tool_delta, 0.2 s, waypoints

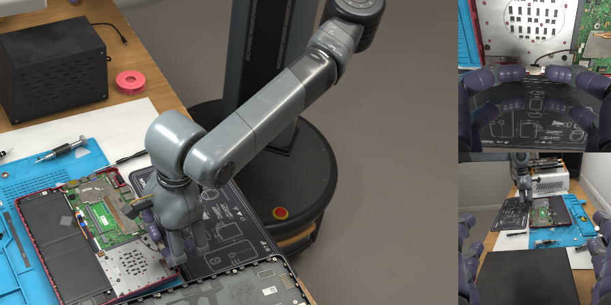R -329 779 1187, 50 29 -81, -86 9 -50, 151, tips 22 -87 176, 22 87 176, -22 87 176, -22 -87 176. L -18 1014 784, 0 100 1, -50 -1 86, 21, tips 22 20 156, 22 -20 156, -22 -21 156, -22 21 156. Camera 1039, 6 70 71, 100 -9 0

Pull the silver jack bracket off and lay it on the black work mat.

R500500500 L500500505500500499499t500500500i500500500m500500500r500500500
